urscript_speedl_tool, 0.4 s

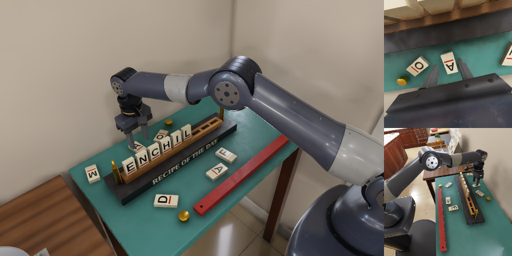R -200 576 660, 0 100 1, -66 0 -75, 48. Camera 626, -2 62 78, 100 3 0

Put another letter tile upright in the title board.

speedl(in_tool([0.003, 0.003, 0.029, 0.00, 0.00, -0.01]), a=5)
rq_move(144)
